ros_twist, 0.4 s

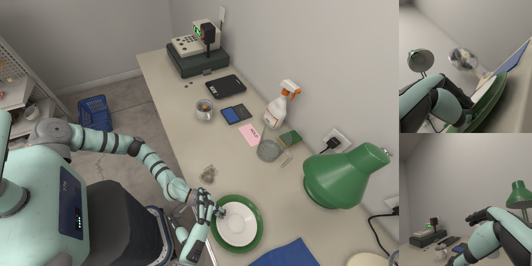R 400 -159 310, 3 93 -38, 89 14 43, 81, tips 13 -10 103, 18 89 104, 3 90 105. L 512 -180 31, 51 -51 -69, -49 49 -72, 0, tips 13 -24 104, 17 -36 103, 3 -38 104. Camera 395 -272 757, 21 54 -82, 92 -39 -2

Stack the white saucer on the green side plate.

right_twist: {linear: {x: 0.000, y: 0.000, z: 0.000}, angular: {x: 0.00, y: 0.00, z: 0.00}}
right_gripper: {position: 0.081}
right_thumb: {thumb_x: 0.000, thumb_y: 0.000, thumb_z: 0.000}
right_index: {index_x: 0.000, index_y: 0.000, index_z: 0.000}
right_middle: {middle_x: 0.000, middle_y: 0.000, middle_z: 0.000}
left_twist: {linear: {x: 0.000, y: 0.000, z: 0.000}, angular: {x: 0.00, y: 0.00, z: 0.00}}
left_gripper: {position: 0.016}
left_thumb: {thumb_x: 0.000, thumb_y: 0.018, thumb_z: -0.001}
left_index: {index_x: 0.003, index_y: -0.034, index_z: -0.001}
left_middle: {middle_x: 0.000, middle_y: -0.031, middle_z: 0.001}
